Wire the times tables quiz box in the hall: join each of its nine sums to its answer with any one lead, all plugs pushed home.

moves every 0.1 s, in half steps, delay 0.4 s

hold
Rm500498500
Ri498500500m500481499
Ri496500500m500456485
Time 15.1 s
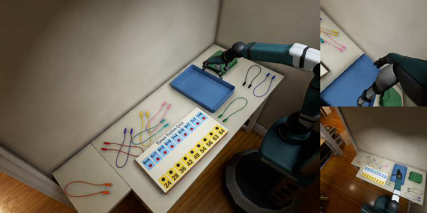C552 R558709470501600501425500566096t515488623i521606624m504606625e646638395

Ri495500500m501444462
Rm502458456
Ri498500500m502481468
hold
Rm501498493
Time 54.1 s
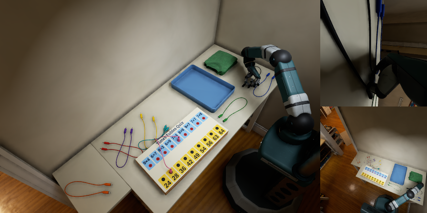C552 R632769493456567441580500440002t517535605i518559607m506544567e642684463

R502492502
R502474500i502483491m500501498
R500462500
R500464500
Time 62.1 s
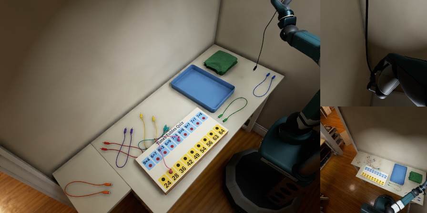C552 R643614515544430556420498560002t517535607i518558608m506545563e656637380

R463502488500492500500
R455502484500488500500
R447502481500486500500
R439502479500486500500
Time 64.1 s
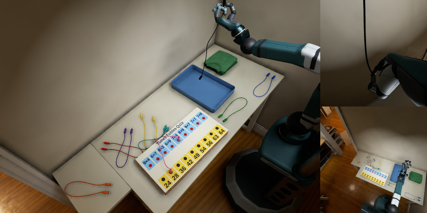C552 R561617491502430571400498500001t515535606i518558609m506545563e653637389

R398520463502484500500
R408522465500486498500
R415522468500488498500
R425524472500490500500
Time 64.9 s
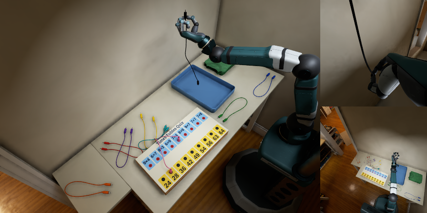C552 R516623477484430569403498475001t515535606i518558609m506545563e630641402

R471522489500496500500
R480522491
R488524495
R494520498
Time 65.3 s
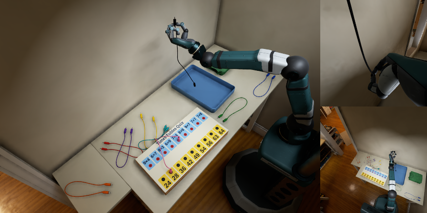C552 R505628474481430568404498471001t515535606i518558609m506545563e622645405

R498514498500500500500
R500510498
R500506500
hold
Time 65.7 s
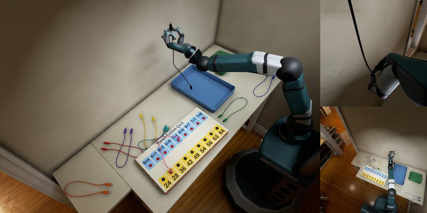C552 R501633472479430568405498469001t515535606i518558609m506545563e618647406

hold
R500500500t504517489i504482487
hold
hold
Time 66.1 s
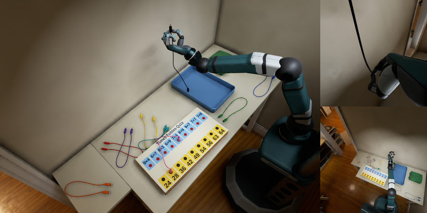C552 R501635472479430568405498469001t515535606i518558609m506545563e617647406

hold
R502512498
R502528494
R505552486498498500500
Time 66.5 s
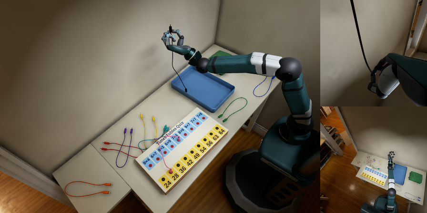C552 R500635472479429568405498469001t515535606i519558609m506545563e617648406

R509572478496494500500
R516572459484484499500
R523564439472474501500
R530554427464470500500
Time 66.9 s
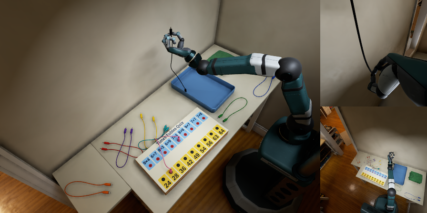C552 R501639471479430568405498469001t515535606i519558608m506545563e617648406

R530550427458468498500
R529546431454468498500
R527544439450470498500
R524546451446472497500
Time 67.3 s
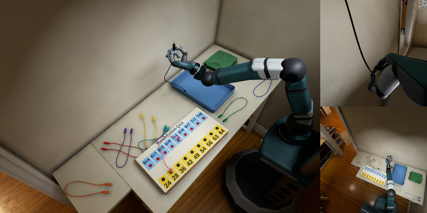C552 R504655461469440574410492456001t515535606i519558608m506545563e620646403

R524546459444474495500
R524544469442478495500
R521542475442482495500
R519542479440484495500
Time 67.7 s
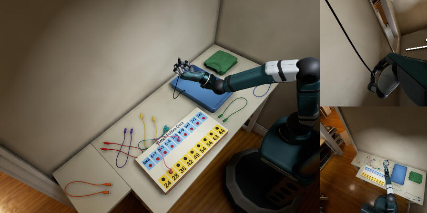C552 R510667447450469581422475442001t515535606i519558608m506545563e630641396

R519542481440488497500
R521542481440490497500
R519544481438492495500
R519542483438494495500
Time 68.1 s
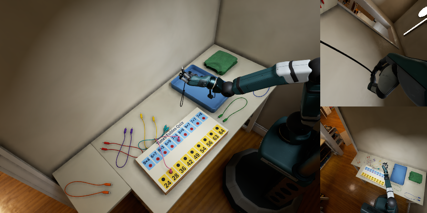C552 R514678440437506578430452447001t515535606i519558608m506545563e639638393

R519542483438498497500
R519544483438500497500
R519546483438502497500
R519546485438504497500
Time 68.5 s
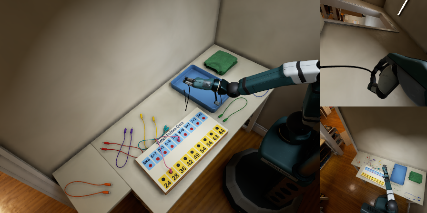C552 R518689435433540562432434469001t515535606i519558608m506545563e645637391

R517544485440508497500t504517490
R519546487440510497500
R521546489440512497500
R524540493440516497500
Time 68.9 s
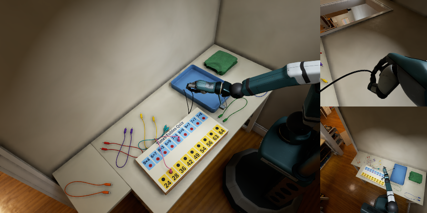C552 R522700430434565537431428503001t515535606i519558608m506545563e648637390

R526538497440518495500
R528536501442522497500
R530536503444524497500
R532534506444526497500
